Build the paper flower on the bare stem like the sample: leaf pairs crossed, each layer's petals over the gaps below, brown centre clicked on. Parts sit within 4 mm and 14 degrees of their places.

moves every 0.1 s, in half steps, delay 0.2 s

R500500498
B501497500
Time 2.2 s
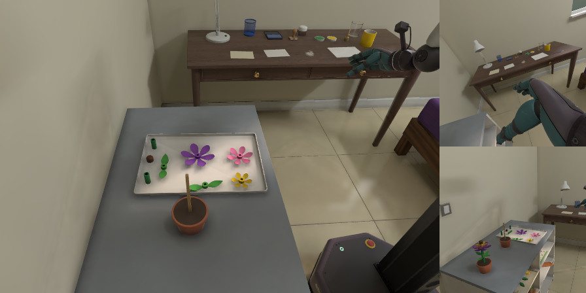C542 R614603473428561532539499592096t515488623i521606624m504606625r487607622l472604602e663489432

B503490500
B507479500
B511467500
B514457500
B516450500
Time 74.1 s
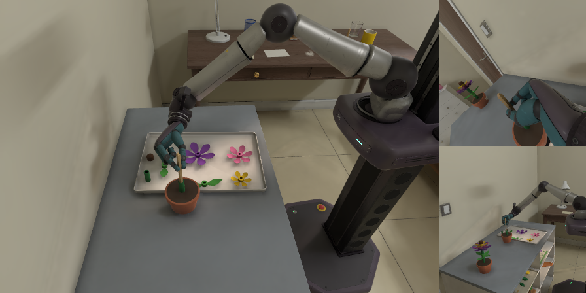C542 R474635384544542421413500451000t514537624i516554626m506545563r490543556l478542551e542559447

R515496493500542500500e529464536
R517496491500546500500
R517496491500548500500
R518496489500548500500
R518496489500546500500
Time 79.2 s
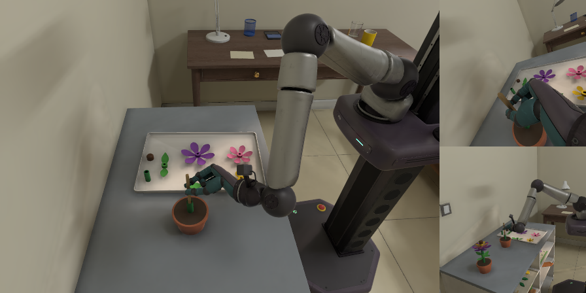C542 R483638367410542489488500599002t515534624i516558627m506545563r490543556l478542551e546551400

Ri500509499m500499507r500499504l501498505
Ri500500501m500500506r500500503l501499504
Ri500496502m500500506r500500502
Rr500500502l500500502
Rr500500502l500500502
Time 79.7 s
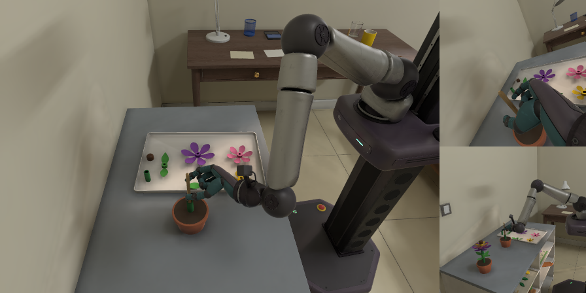C542 R483638367410542489488500599024t515521624i515576624m506543571r490540562l479539557e546552399

Ri500499500r500500502
Rr500500502
Rr500500502
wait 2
R519490505t500501500i500499500
R536480508t501506499i501493499m500500499r500500499l500500499
R548474510t500501500i500499500m500500501r499500500l501500500
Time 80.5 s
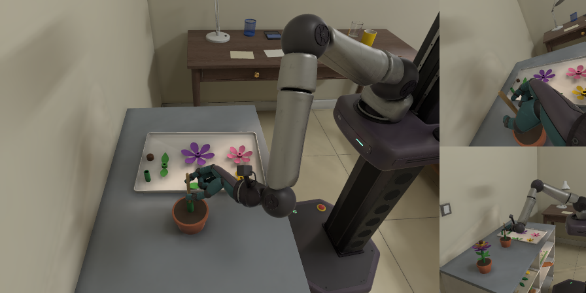C542 R483638367410542489488500599023t515520624i515574625m506543574r490540566l479539560e546552399

R549476514t500506499i500493499m500500499r500500499l500500499e508476513
R540486531500498500500t499501501i499499501m500500501r500500501l500500501
R530498554500496498500t500504500i500496500m500500499r500501500l500500499
R511514585501488496500t500499501i500501501m500500501r500500501l500500501
R495528611501480492500i500501500
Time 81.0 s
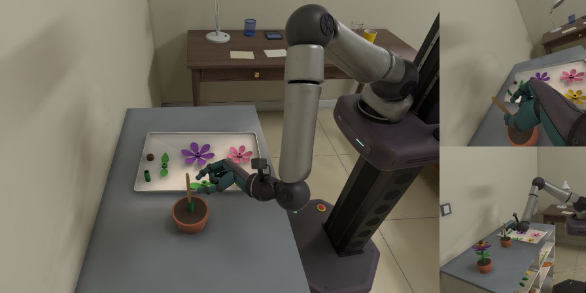C542 R491634370410542489487500599016t515525624i515568625m506543574r490540566l479539560e548547401

R476540626502472489500
R462546631504464487500
R455548622505458485500
R449546613507454483500l500500499
R447544601507454481500
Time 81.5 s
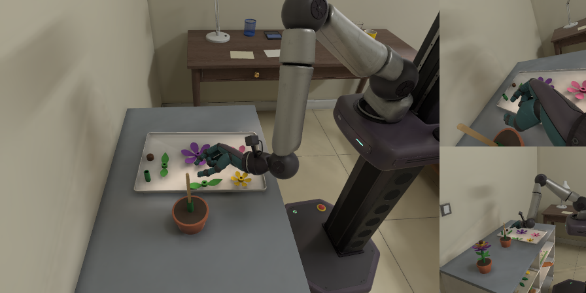C542 R488641390415547475472500596017t515525624i515569625m506543574r490540566l479539560e548543415

R444542595509452482500
R439542590509452482500
R433544589511452484500
R427550592512452486500
R422554599512454486500
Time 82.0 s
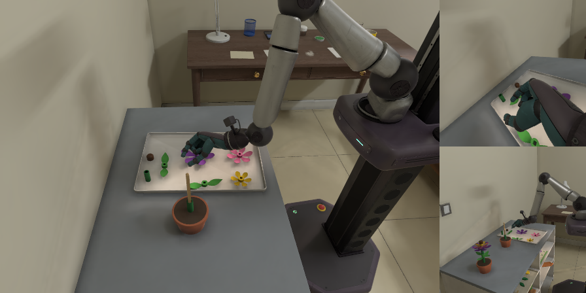C542 R477650407433558454444500583017t515524625i515569625m506543574r490540566l478539559e548541433

R425558605512460488500
R431558606510468490500
R447550593509476494500
R464538573506484497500
R480522548
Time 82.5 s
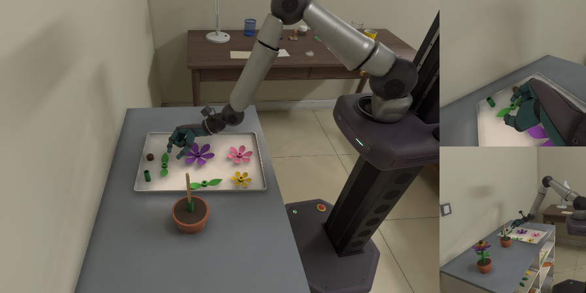C542 R462662427453567442423501563017t515524625i515569625m506543574r490540566l478539559e548552456

R492510526502496500500
hold
hold
hold
hold
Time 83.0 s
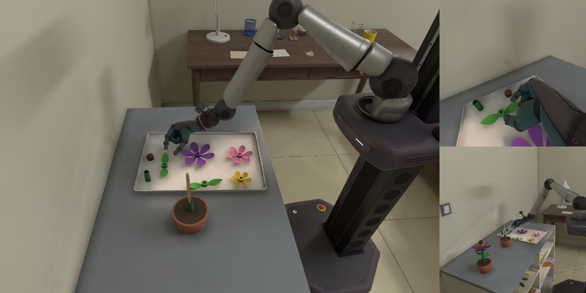C542 R460665433456568441420500560017t515524625i515569625m506543574r490540566l478539559e549556462

hold
hold
R499498496
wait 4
R497508492
R491518483
R485532474
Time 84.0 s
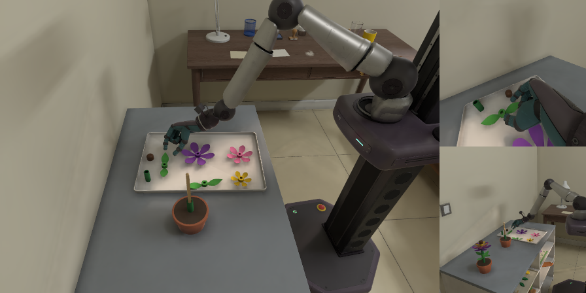C542 R460665433456568442420500560017t515524625i515569625m506543574r490540566l478539559e548556461

R483538471
R481540471
R483538473
R486530478
R491520483
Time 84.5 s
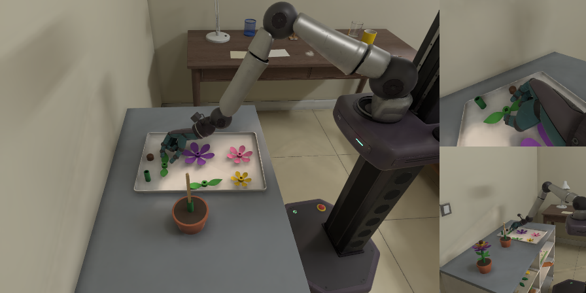C542 R456671428456568441420500560017t515524625i515569625m506543574r490540566l478539559e545562458

R496512491
hold
hold
hold
Rt500506500i500495500
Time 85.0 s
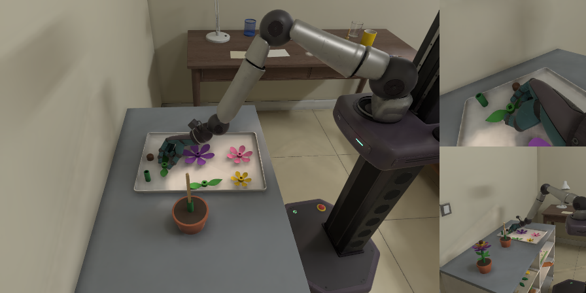C542 R455675426456568442420500560017t515524625i515569625m506543574r490540566l478539559e543566455

hold
Ri500495500
Rt500505500i500494500
Rt500504500i500494500
Rt500501500i500498500
Rt500505498i501495498m500500498r500500498l501500499
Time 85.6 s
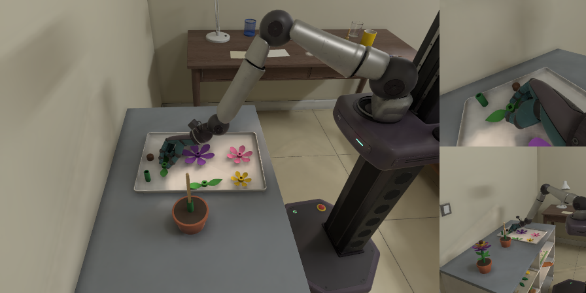C542 R455675426456568442420500560008t515530625i515564626m506543574r490540566l478539559e542566455

Rm500500497r500500497l501500497
Rt500508498i501493498
Rm500500497r500500497
Rm500500497r500500497l500501498
Rm500500497
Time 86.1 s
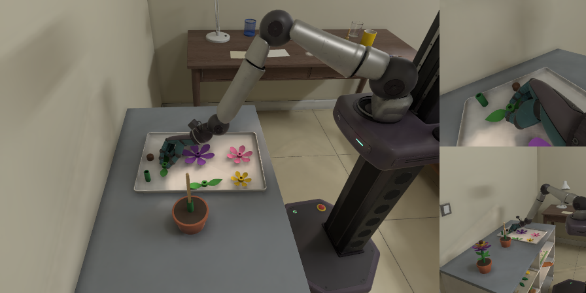C542 R455675426456568442420500560007t515531624i515563625m507543572r490540564l479539557e542566455

hold
Rm500500498r500501499l500500499
hold
R502496500
R501480496
R505460491
R507428481500498500500
R513404469
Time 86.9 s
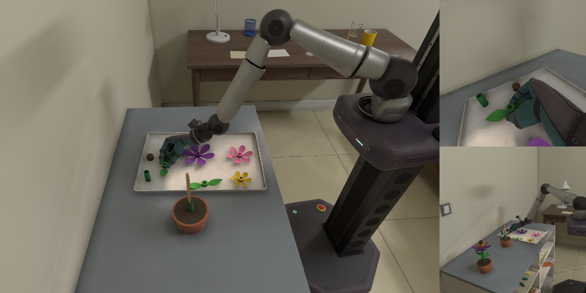C542 R455674425456568442420500560007t515531625i515563626m507544568r490541561l479540554e543566455

R516384454500496500500
R520378444500496500500
R525376435500494500500
R528378428500494500500
R531380423500492500500
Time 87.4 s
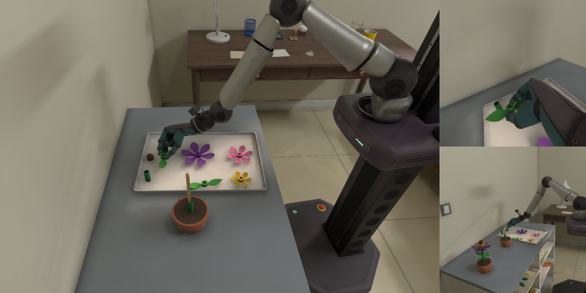C542 R457655418457568441419500559007t515531625i515563626m507544568r490541560l479540554e547550451

R534384419500490500500
R538388416500490500500
R543392411500490500500
R546400406500490500500
R551410400500490500500
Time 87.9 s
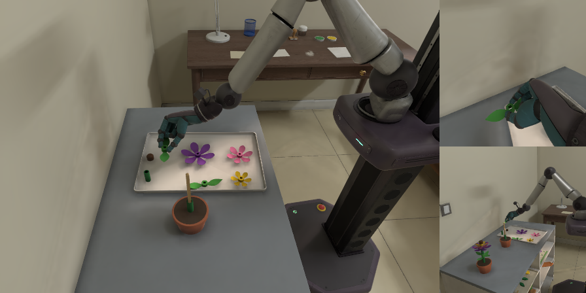C542 R463633403460568439416500554007t515531625i515563626m507544568r490541560l479540554e557531441

R558424394500490500500
R564440391498492500500
R567464395498494500500
R566486401500494500500
R554502417
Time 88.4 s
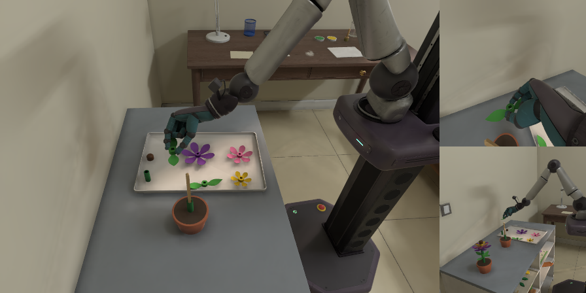C542 R473618383464568436413500549007t515531625i515563626m507544568r490541560l479540554e569518428

R542510438
R528510461
hold
hold
hold
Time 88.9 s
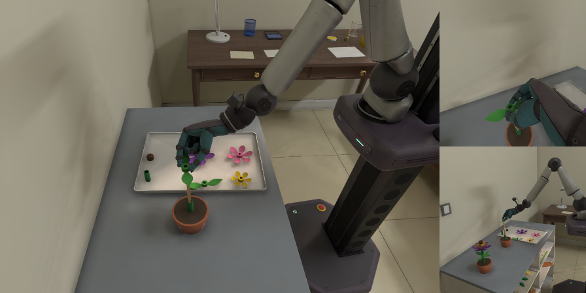C542 R482618369465568436412500548007t515531625i515563626m507544568r490541560l479540554e573516417

hold
hold
hold
R503498504t502507499r499501499
R501498506
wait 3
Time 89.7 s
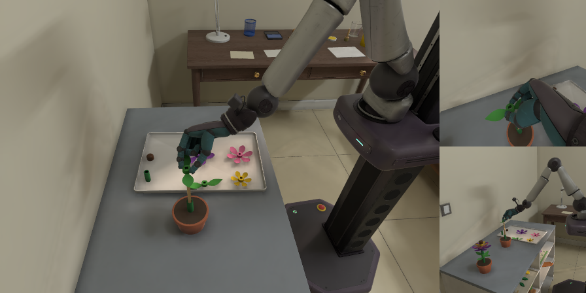C542 R483618369465568436412500547007t516531625i515563626m507544568r490541560l478540554e573516416

Rt499507498
hold
hold
R502506502500492500500
R502512502500484500500
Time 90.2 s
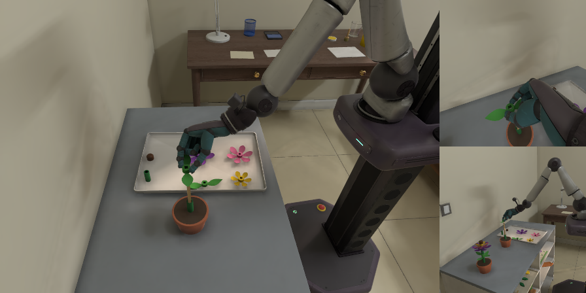C542 R482618369465568436412500547007t515531625i515563626m507544568r490541560l478540554e573516416

R503522504500484500500
R503530504
R502552502
R502574502
R500598502
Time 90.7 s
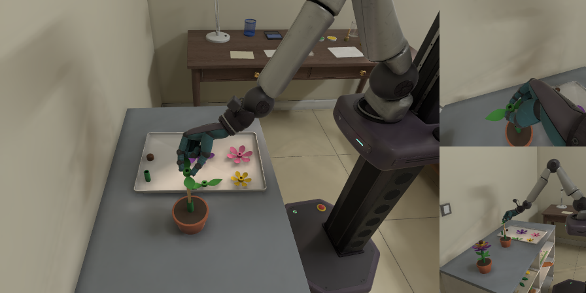C542 R483622369470569434409500541007t515531625i515563626m507544568r490541560l478540554e570518421

R502612502
R502612502
R504602501
R502574502
R503548504
